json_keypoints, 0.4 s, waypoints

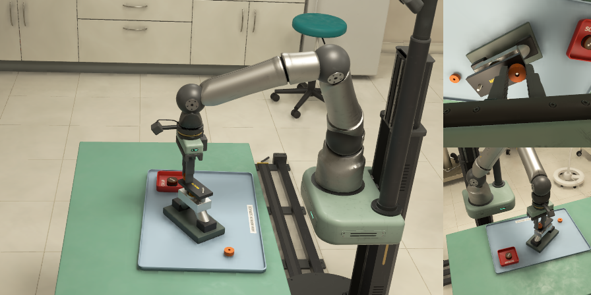R 523 204 141, 0 0 -100, 17 -99 0, 25. Camera 662 1833 1106, -12 -87 -47, -99 10 6
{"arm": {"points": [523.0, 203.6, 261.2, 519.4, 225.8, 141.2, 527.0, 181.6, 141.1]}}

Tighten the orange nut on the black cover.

{"arm": {"points": [522.9, 203.7, 261.0, 518.4, 232.3, 141.1, 527.6, 175.4, 141.0]}}
